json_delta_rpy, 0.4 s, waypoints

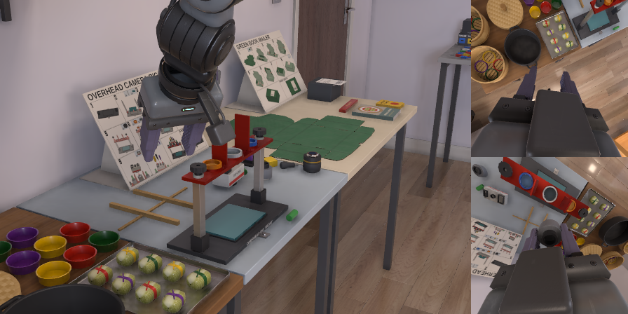R 438 -143 1167, -4 3 -100, -31 95 5, 44. L 376 422 1194, 33 -46 -83, -81 -58 0, 50. Base. Camera 146 1190 1480, 16 -92 -35, -98 -17 0

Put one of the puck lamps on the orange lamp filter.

{"right": {"position": {"x": -9.0, "y": 89.0, "z": -36.6}, "rotation": {"roll": -1.9, "pitch": 1.9, "yaw": 26.8}, "grip": 0.41}, "left": {"position": {"x": -0.6, "y": 0.4, "z": 0.0}}, "base": {"forward": 0.0, "left": 0.2, "turn_left": 0.0}}
